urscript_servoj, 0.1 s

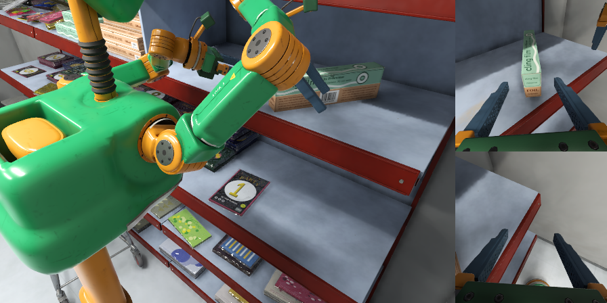R joints 155 37 -121 102 100 -116 -71, 347 -296 552, 24 -64 -73, -93 -37 2, 80. L joints 87 4 -55 124 38 -100 -119, 392 -94 538, 77 -52 -38, -56 -83 0, 80. Torso joints 939. Camera -195 -526 820, 61 54 -58, 66 -75 -1
servoj([2.7134, 0.6522, -2.1060, 1.7812, 1.7406, -2.0270, -1.2403]) # right
rq_move(1) # right
servoj([1.5139, 0.0764, -0.9639, 2.1570, 0.6551, -1.7445, -2.0701]) # left
rq_move(0) # left
set_torso([0.939])

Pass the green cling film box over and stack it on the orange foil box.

servoj([2.7125, 0.6507, -2.1062, 1.7771, 1.7389, -2.0266, -1.2434]) # right
servoj([1.5811, 0.1020, -0.9423, 2.2235, 0.7474, -1.8059, -1.9994]) # left
